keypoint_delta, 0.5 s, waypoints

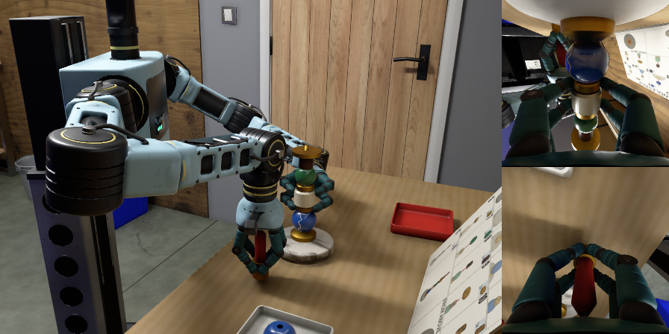R 13 455 720, 0 100 0, -98 0 20, 1, tips 20 -8 130, 19 9 131, -19 7 130, -19 -8 130. L 106 380 838, -22 0 -98, 98 0 -22, 30, tips 19 25 130, 19 -21 130, -19 -26 130, -19 27 131. Base. Camera 495, 0 35 94, 100 1 0

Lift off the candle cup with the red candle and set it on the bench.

R499511500542500492462500508t498478501i500519501m500521501r500478501 L500500500485500503514500497t500493499i500515495m500523492r500477493 B500500500
